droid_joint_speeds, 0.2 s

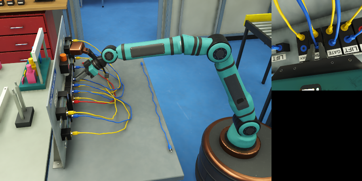R joints -6 24 75 17 28 -21, 1061 134 997, 78 22 -58, -27 96 0, 14. Camera 617 1256 1803, 9 -79 -61, -99 -11 0

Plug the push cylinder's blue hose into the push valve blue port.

[0.00, 0.04, -0.05, -0.02, 0.02, 0.02, 1.00]
